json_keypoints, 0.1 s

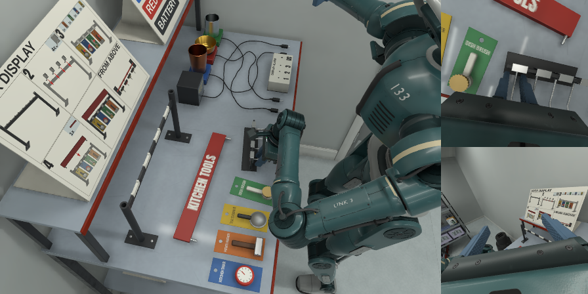R 368 -78 570, 64 76 -7, 76 -64 0, 110. L 386 7 38, 32 1 -95, 5 -100 0, 22. Base. Camera 419 626 954, 9 -57 -81, -99 -16 0
{"right": {"points": [290.8, -169.7, 578.0, 318.1, -36.3, 570.0, 417.6, -120.0, 569.4]}, "left": {"points": [347.5, 5.3, 151.4, 387.3, -14.1, 37.9, 385.1, 28.0, 37.8]}, "base": [0.0, 0.0, 0.000]}

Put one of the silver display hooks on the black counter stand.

{"left": {"points": [347.3, 5.4, 151.8, 386.5, -3.0, 38.3, 385.5, 17.1, 38.2]}}
